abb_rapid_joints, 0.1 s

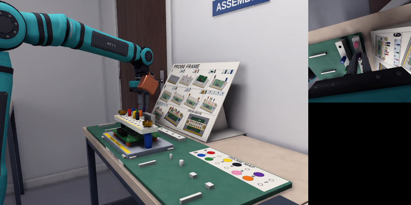R joints -18 6 96 0 77 112, 686 199 77, 0 -1 -100, 100 -7 0, 14. Camera 178 -729 265, 51 84 -16, 85 -52 -3
MoveAbsJ [-17.8,6.1,96.2,-0.4,77.5,111.6], vmax, fine, tool0;
g_MoveTo 13.8;

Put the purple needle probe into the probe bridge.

g_MoveTo 0.5;
